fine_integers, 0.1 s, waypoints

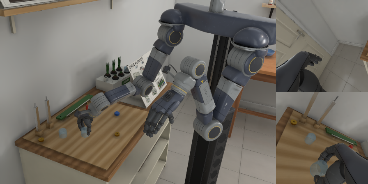R 522 -289 76, 1 0 -100, 11 -99 0, 35, tips 15 21 124, 24 72 125, 7 71 125, -9 40 60, -21 41 54. L 429 146 324, 0 0 -100, -100 0 0, 96, tips 15 12 123, 21 -106 124, 4 -106 125, -13 -107 122, -28 -104 102. Base. Camera 959 703 835, -54 -71 -45, -81 58 5
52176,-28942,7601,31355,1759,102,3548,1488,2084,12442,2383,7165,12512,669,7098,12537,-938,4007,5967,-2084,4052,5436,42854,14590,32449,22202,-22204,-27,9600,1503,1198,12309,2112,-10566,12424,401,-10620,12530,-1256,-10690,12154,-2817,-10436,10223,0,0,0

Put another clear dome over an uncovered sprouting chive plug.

51620,-30962,9196,31381,1059,71,2156,1582,2735,12327,2321,6908,12468,660,6721,12435,-1040,4103,5877,-2064,4046,5368,42814,14490,32449,22206,-22208,-19,9600,1501,1198,12309,2112,-10566,12424,401,-10620,12530,-1257,-10690,12154,-2817,-10436,10223,-16,2,1
